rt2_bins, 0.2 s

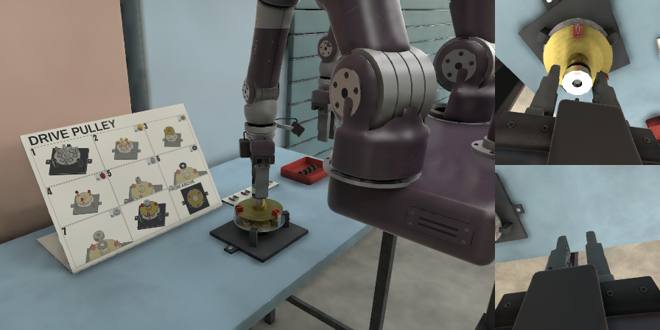R 373 -204 1036, 0 1 -100, 1 -100 -1, 25. L 387 47 965, 0 0 -100, 76 -64 0, 46. Base. Camera -162 676 1344, 64 -68 -36, -73 -68 0

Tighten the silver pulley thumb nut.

0 128 128 128 128 128 128 188 128 128 128 128 128 174 238 128 128 128
